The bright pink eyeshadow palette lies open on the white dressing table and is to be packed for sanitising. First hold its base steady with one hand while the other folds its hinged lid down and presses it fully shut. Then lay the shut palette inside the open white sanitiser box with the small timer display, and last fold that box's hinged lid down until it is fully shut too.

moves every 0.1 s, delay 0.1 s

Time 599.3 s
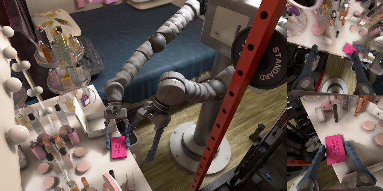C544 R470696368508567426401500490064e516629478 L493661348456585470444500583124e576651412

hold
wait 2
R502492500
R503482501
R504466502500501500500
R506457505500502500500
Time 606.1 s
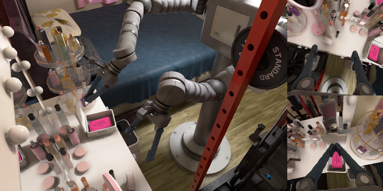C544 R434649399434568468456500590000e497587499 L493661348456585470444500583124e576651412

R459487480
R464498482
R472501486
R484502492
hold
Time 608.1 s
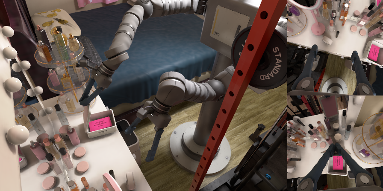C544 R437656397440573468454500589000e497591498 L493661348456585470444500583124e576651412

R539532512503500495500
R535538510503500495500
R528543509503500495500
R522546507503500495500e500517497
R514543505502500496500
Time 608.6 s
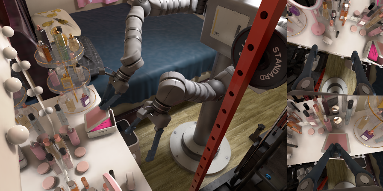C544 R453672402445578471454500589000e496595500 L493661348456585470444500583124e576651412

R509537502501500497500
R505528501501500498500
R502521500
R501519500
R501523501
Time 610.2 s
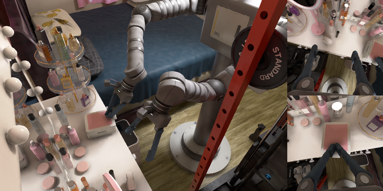C544 R455684403447580472454500589000e497601499 L493661349456585470444500583124e576651412

R504477502500500500536
R512465506
R522459511500500500540
R528459515500500500540
R529464515501500499540
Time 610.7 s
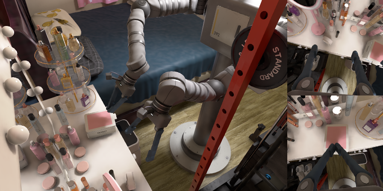C544 R460672405446579472454501589018e495591504 L493661348456585470444500583124e576651412

R524473513501500499540
R516482509501500499540
R508491505500500500540
R503497502500500500540
R501500500500500500540
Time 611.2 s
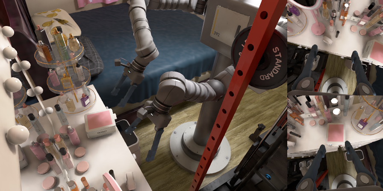C544 R469662410447580472454501589081e494584507 L493661348456585470444500583124e576651412

R500500500500500500540
R500500500500500500540
R500500500500500500533
hold
hold
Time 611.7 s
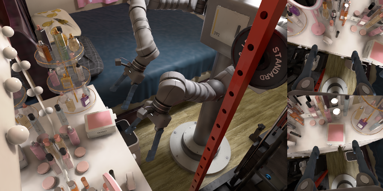C544 R469662410447580472454500589121e494584507 L493661348456585470444500583124e576651412

hold
hold
hold
hold
hold
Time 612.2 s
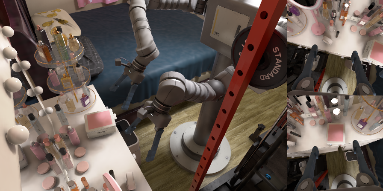C544 R469662410447580472454500589124e494584507 L493661348456585470444500583124e576651412

hold
hold
hold
hold
hold
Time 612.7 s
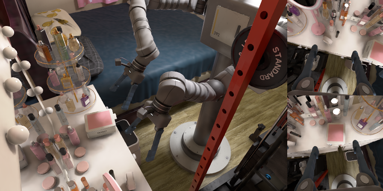C544 R469662410447580472454500589124e494584507 L493661348456585470444500583124e576651412

done
